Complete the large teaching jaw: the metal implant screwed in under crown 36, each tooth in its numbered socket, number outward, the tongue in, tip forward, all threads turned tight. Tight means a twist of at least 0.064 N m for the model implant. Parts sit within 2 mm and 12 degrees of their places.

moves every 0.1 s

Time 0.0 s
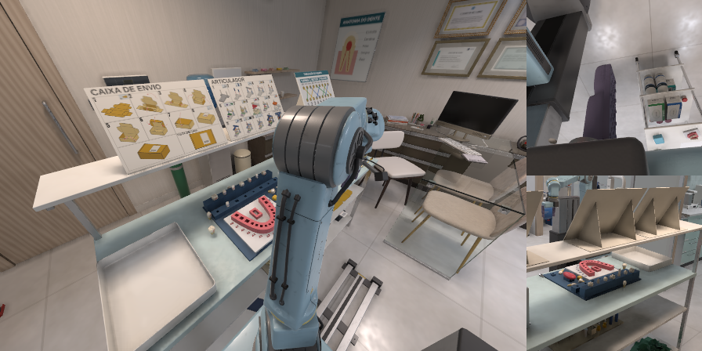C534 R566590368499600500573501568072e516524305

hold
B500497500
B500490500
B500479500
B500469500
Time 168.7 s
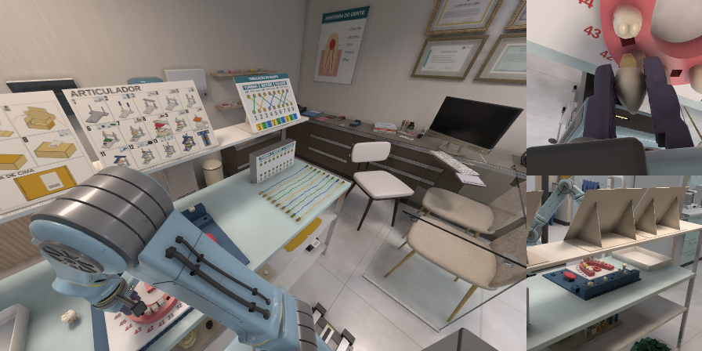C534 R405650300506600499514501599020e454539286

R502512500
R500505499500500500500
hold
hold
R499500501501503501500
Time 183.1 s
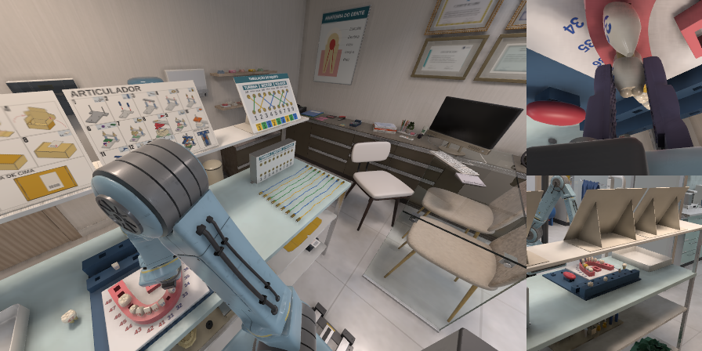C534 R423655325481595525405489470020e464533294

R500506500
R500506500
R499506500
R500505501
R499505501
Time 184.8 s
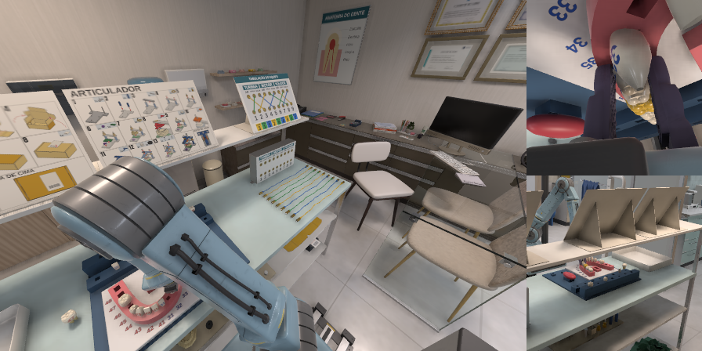C534 R424660325481595525405489470022e457537289

hold
hold
R500500500500500500503
R501501500
R501498500
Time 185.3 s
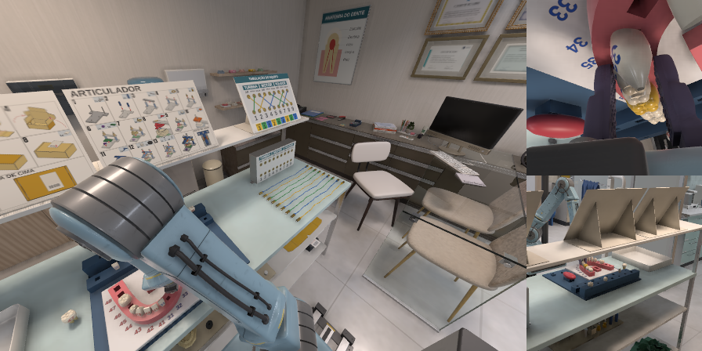C534 R424660325481595525405489470027e457537289

R501492500
R499485501500501500500
R494481502499503500500
R490479502498505501500e524491520
R485480503496508501503e518494516
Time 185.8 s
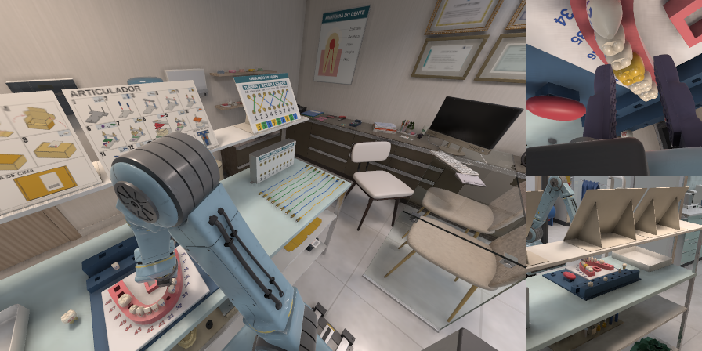C534 R422651325482595525404488475027e468532297

R471486504493515501500
R457493507491522501506
R451501508490525500500
R450505508490526500500
R449508510491527500500
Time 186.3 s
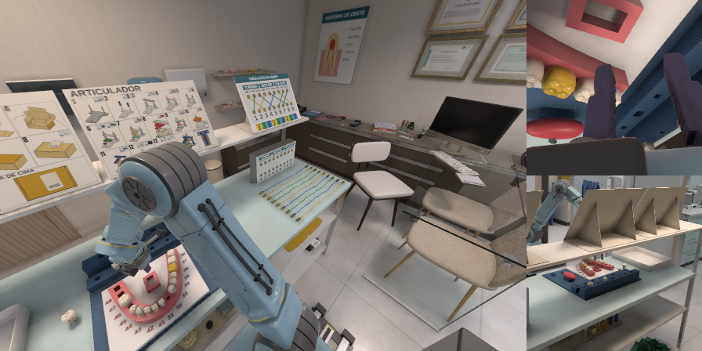C534 R397649329490599513403487522034e460539308

R451508509492526499504
R451507508492526498500
R451507508493526498500
R456507507494523498500
R461506507495520498503
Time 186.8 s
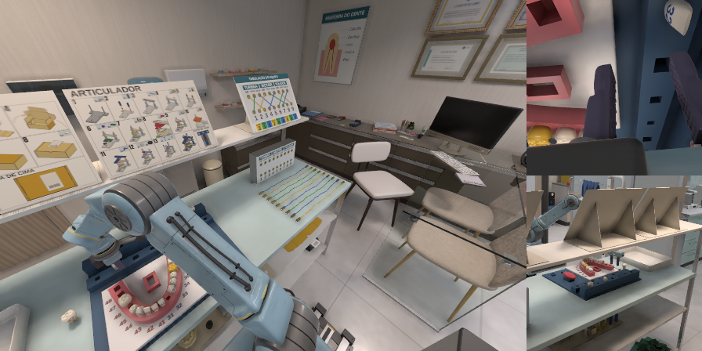C534 R371652334498600502424497565040e440557313

R471505505497515498500
R481503503498510499500
R491501502499505500500
hold
hold
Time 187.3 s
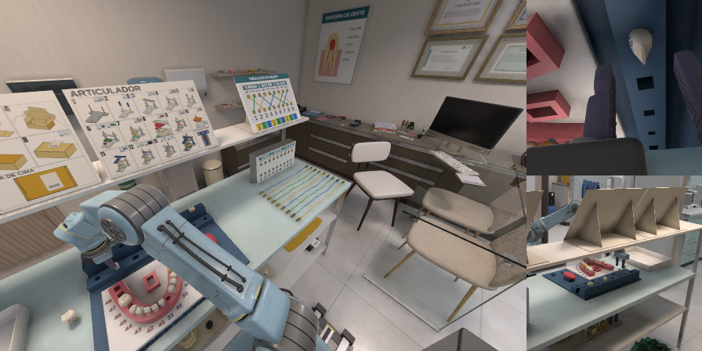C534 R364654335500600499433500574041e434566314

hold
R499502501500500500496
R498505501500499500489
R497508503500499499500
R496510504501499499495
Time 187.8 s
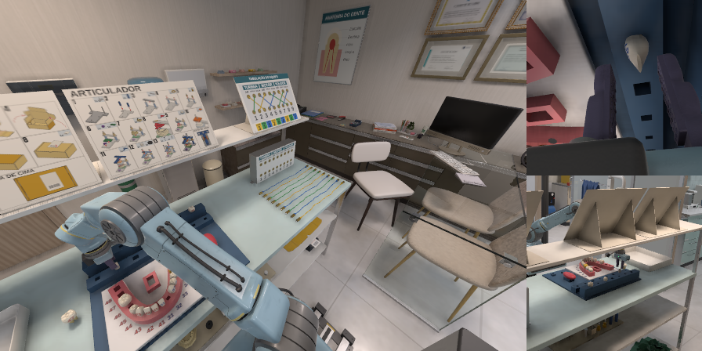C534 R363656336501600500432501574028e432568315

R497513503
R498513502500499500500
R499513501
R499511501500500500495
R499505500
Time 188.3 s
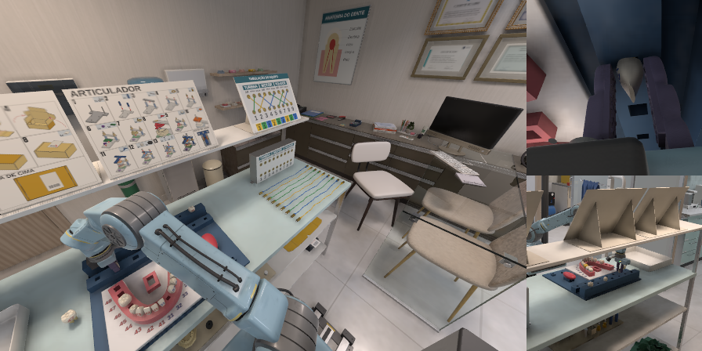C534 R362662337501600500431501573021e430572316

R499502501
hold
hold
R500500500500500500480
hold
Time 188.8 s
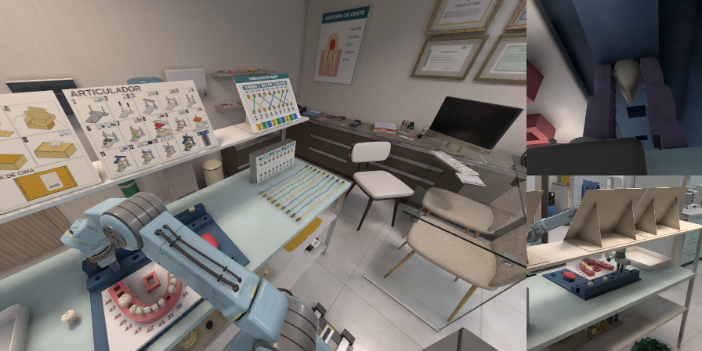C534 R362663337501600500432500573018e430573316

hold
hold
hold
hold
R500493499
R501485499
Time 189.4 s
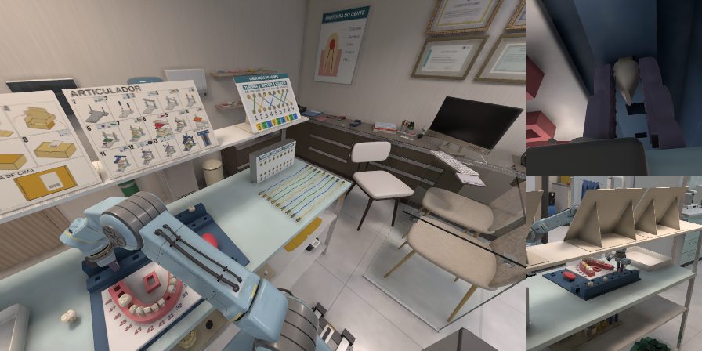C534 R362661337501600500432501573017e430572316

R502479499500499500500
R506478497
R519483492500496500500
R534490486500493500500
R543494483499492500500
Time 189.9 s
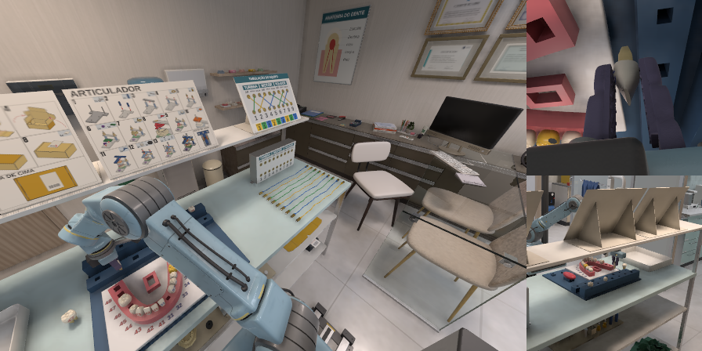C534 R372652332501600500426500567017e437561314

R546496482499491500500
R547497481500490500500
R546497481500491500500
R546497481499491500500
R547497481499490500500
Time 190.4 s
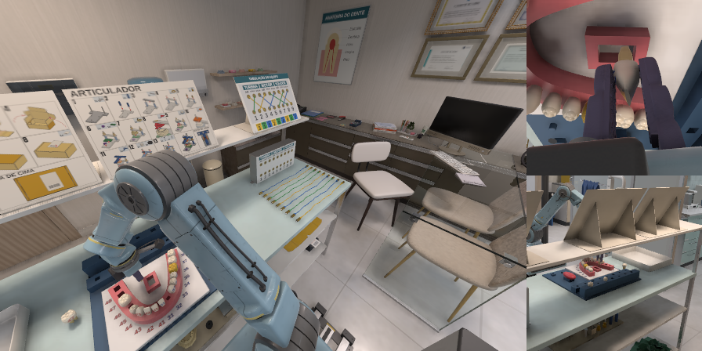C534 R396651323500600500416500554017e454544311

R546497481500491500500
R546498481500491500500
R541499482500492500500
R536502485499493499500
R525505489499495499500
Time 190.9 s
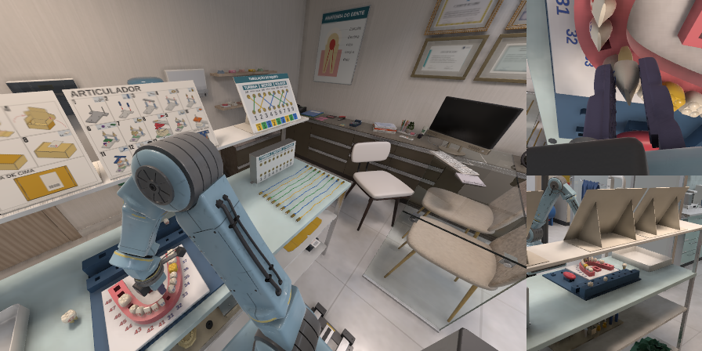C534 R419650313500600500408500540017e467534306

R515506494500497500500
R507504497500498500500
hold
hold
R500500500
hold
